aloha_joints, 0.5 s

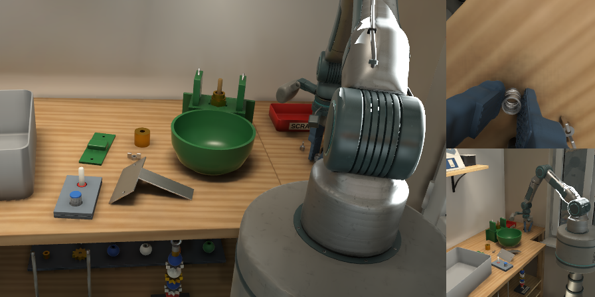R joints -2 53 101 0 25 42, 580 15 18, 1 0 -100, 65 76 0, 18. Torso joints 310. Base. Camera -701 149 741, 86 8 -50, 14 -99 9
[-0.028, 0.924, 1.771, 0.003, 0.438, 0.728, 0.20, 0.310, 0.000, 0.000, 0.000]

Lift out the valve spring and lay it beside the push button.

[-0.028, 0.926, 1.771, 0.005, 0.434, 0.725, 0.33, 0.310, 0.000, 0.000, 0.000]
